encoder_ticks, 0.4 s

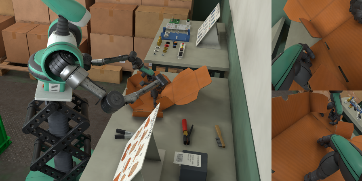R joints 55 20 -50 72 77 -72 -54, 541 -21 16, -1 3 -100, 8 100 3, 96, tips 17 -8 123, 21 106 124, 3 108 126, -13 107 122, -28 105 102. L joints 23 27 -17 100 24 -68 10, 554 210 0, 3 0 -100, -98 19 -3, 29, tips 15 -17 107, 16 -78 108, 6 -43 74, -10 -40 66, -21 -39 60. Torso joints 236. Base. Camera 158 -1586 993, 15 86 -49, 99 -16 2
2678,2279,1483,2864,2920,1234,1431,96,17,-8,123,21,106,124,3,108,126,-13,107,122,-28,105,102,2306,2355,1854,3189,2327,1276,2159,29,15,-17,107,16,-78,108,6,-43,74,-10,-40,66,-21,-39,60,236,0,0,2048

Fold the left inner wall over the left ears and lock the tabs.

2706,2250,1483,2790,2948,1199,1344,96,19,-8,123,21,106,124,4,108,125,-13,107,122,-29,105,102,2270,2340,1855,3223,2260,1264,2229,31,16,-15,108,15,-78,108,6,-43,74,-10,-41,66,-22,-39,59,236,0,0,2048
